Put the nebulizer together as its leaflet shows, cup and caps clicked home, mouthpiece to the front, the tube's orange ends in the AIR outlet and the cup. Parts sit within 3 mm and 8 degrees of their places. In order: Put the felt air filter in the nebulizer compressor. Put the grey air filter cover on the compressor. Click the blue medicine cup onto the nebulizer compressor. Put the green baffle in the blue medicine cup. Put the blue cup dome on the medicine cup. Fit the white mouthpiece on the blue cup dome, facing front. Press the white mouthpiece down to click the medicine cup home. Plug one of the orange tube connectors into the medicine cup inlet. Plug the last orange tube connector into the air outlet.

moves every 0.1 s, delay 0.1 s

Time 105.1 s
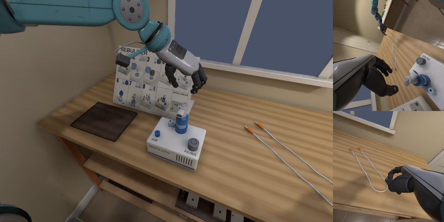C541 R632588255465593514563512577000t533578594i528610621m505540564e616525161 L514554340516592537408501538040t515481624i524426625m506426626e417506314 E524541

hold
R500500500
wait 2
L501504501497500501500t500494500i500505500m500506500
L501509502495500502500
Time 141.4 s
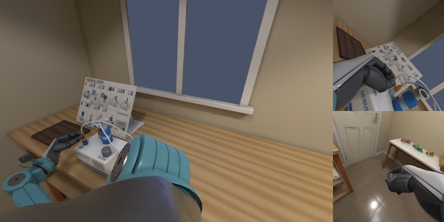C528 R588593124495593537598513482000t533578594i528610621m505540564e497530093 L409594372578488562562498422005t515464624i523447626m506442625e448605286 E585528

L500508500
L501510500e500499498
L501511500e500500498
L500511499
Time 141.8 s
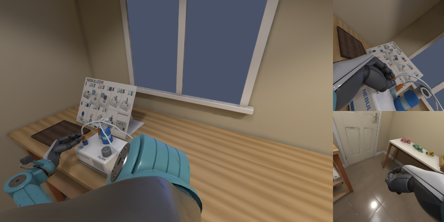C528 R588593124495593537598513482000t533578594i528610621m505540564e498530093 L409596372578488562562498422005t516464624i524446626m506442626e448605286 E585528

L501512499
L501511500
L501508500
hold
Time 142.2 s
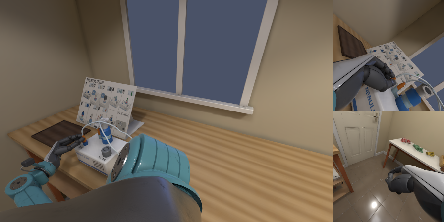C528 R588593124495593537598513482000t533578594i528610621m505540564e497530093 L409598372578487562562498422005t517464624i524446626m506442626e448605286 E585528

Lt500481493i497513495m500512495
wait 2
L501504500t500484494i497511496m498510495
L501502501t499495498i499499499m498502497
L501501501t498508500i501489500m499493499
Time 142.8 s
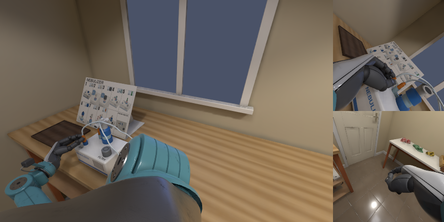C528 R588593124495593537598513482000t533578594i528610621m505540564e498530093 L409598372578487562562498422005t517463624i525446626m507441626e448605286 E585528

L501500500t498512501i500487500m500490499
Lt498514501i500486500m500489500
L499498500t499509500i498492499m500494500
L494498495t500503500i499497499
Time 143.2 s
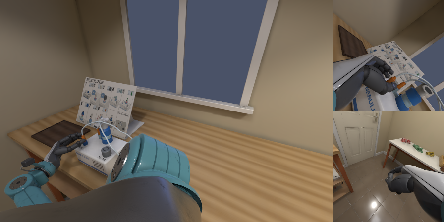C528 R588593124495593537598513482000t533578594i528610621m505540564e497530093 L409598371578488562562497422028t515475625i525432626m506431625e448605285 E585528

L487498490
L479498483
L474495479m500501500
L471488477
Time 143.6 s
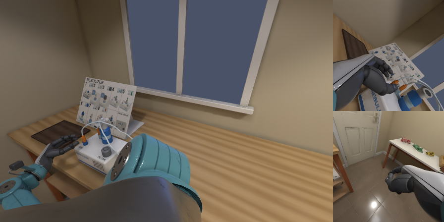C528 R588593124495593537598512482000t533578594i528610621m505540564e497530093 L403597366578488562562497422031t515476624i524430625m506430625e445603285 E585528

L472479478
L482471485e488487499
L493467494e495495500
L499472500
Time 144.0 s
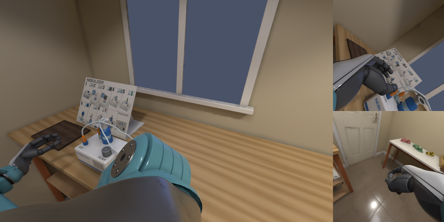C528 R588593124495593537598512482000t533578594i528610621m505540564e498531093 L394588359578488562562497421030t515476624i524430625m506431625e438596284 E585528

L500480500
L500489500
L500495500
hold
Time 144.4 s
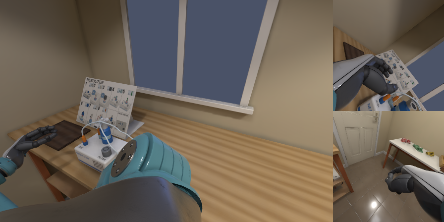C528 R588593124495593537598513482000t533578594i528610621m505540564e498530093 L394580359578488562562497422030t515476624i524430625m506431625e437595283 E585528

hold
hold
hold
hold
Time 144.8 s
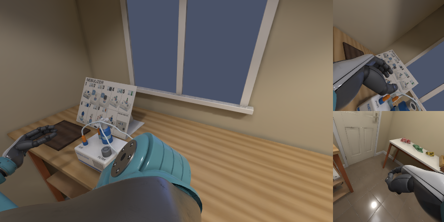C528 R588593124495593537598512482000t533578594i528610621m505540564e498530093 L394580359578488562562497422030t515476624i524430625m506431625e437595283 E585528

hold
hold
hold
hold
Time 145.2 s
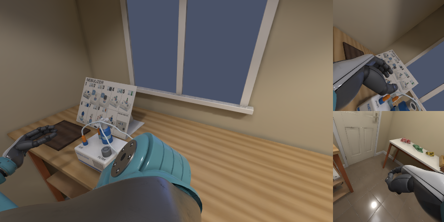C528 R588593124495593537598512482000t533578594i528610621m505540564e498530093 L394580359578488562562497422030t515476624i524430625m506431625e437595283 E585528

done
